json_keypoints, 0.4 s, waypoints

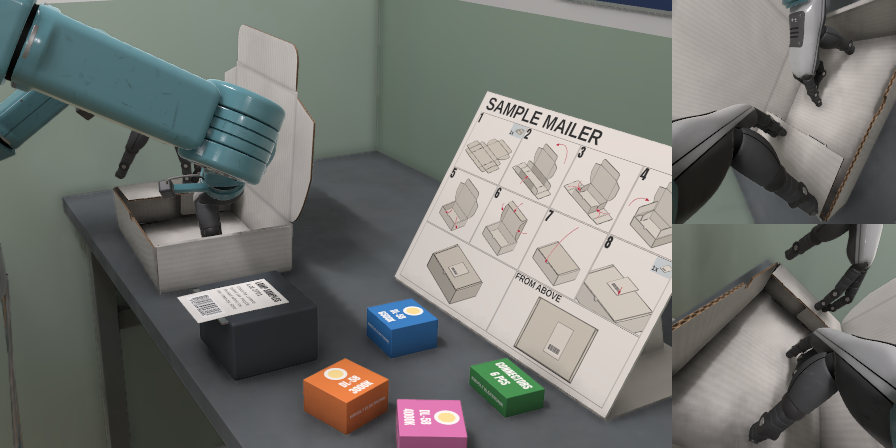R 477 11 12, 1 1 -100, 38 93 2, 74, tips 15 -16 121, 15 104 124, 6 43 75. L 470 167 96, 1 28 -96, -85 52 14, 96, tips 15 12 123, 20 -94 126, 4 -106 125. Base. Camera -133 -1095 533, 57 74 -36, 79 -61 0
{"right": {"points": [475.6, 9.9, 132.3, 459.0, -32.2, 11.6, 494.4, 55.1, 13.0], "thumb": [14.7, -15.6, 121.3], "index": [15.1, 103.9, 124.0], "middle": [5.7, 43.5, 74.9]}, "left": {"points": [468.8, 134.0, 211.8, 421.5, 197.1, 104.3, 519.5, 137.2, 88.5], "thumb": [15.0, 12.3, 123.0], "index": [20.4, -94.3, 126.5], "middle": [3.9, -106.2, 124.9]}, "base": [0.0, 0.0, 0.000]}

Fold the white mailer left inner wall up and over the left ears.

{"right": {"points": [474.6, 6.8, 117.4, 459.8, -30.2, -2.6, 489.7, 43.7, -2.6], "thumb": [12.9, -6.7, 123.3], "index": [16.2, 89.5, 127.7], "middle": [5.7, 43.5, 74.7]}, "left": {"points": [475.1, 151.8, 206.3, 441.2, 213.6, 97.1, 516.2, 149.0, 83.0], "thumb": [15.1, 1.3, 123.9], "index": [21.2, -90.6, 125.3], "middle": [3.9, -95.2, 124.9]}}
